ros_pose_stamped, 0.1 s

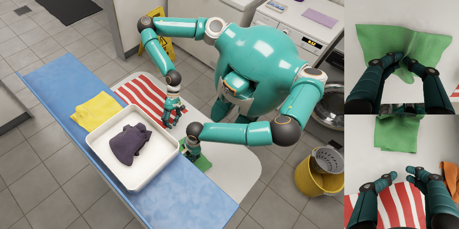R 438 -131 886, 38 35 -86, 93 -14 35, 18, tips 0 -18 145, 12 17 146, -12 17 147. L 486 36 858, 0 0 -100, -11 -99 0, 0, tips 0 10 145, 12 -4 146, -12 -5 147. Base. Camera 846 239 1809, -41 -37 -83, -70 72 2
right_pose: {position: {x: 0.4378, y: -0.1314, z: 0.8859}, orientation: {x: 0.707, y: 0.655, z: 0.266, w: 0.001}}
right_gripper: {position: 0.0181}
right_thumb: {thumb_x: 0.0000, thumb_y: -0.0181, thumb_z: 0.1451}
right_index: {index_x: 0.0115, index_y: 0.0169, index_z: 0.1463}
right_middle: {middle_x: -0.0115, middle_y: 0.0173, middle_z: 0.1467}
left_pose: {position: {x: 0.4861, y: 0.0362, z: 0.8576}, orientation: {x: -0.998, y: 0.055, z: 0.001, w: 0.001}}
left_gripper: {position: 0.0000}
left_thumb: {thumb_x: 0.0000, thumb_y: 0.0104, thumb_z: 0.1451}
left_index: {index_x: 0.0115, index_y: -0.0038, index_z: 0.1462}
left_middle: {middle_x: -0.0115, middle_y: -0.0046, middle_z: 0.1469}
base: {forward: 0.0000, left: 0.0000, turn_left: 0.000}

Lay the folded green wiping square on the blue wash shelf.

right_pose: {position: {x: 0.4381, y: -0.1315, z: 0.8852}, orientation: {x: 0.708, y: 0.655, z: 0.266, w: 0.001}}
right_thumb: {thumb_x: 0.0000, thumb_y: -0.0179, thumb_z: 0.1450}
right_index: {index_x: 0.0115, index_y: 0.0168, index_z: 0.1464}
right_middle: {middle_x: -0.0115, middle_y: 0.0172, middle_z: 0.1468}
left_pose: {position: {x: 0.4861, y: 0.0362, z: 0.8716}, orientation: {x: -0.998, y: 0.055, z: 0.001, w: 0.001}}
left_gripper: {position: 0.0001}
left_thumb: {thumb_x: 0.0000, thumb_y: -0.0206, thumb_z: 0.1251}
left_index: {index_x: 0.0115, index_y: 0.0200, index_z: 0.1324}
left_middle: {middle_x: -0.0115, middle_y: 0.0209, middle_z: 0.1315}
base: {forward: 0.0002, left: -0.0001, turn_left: 0.000}
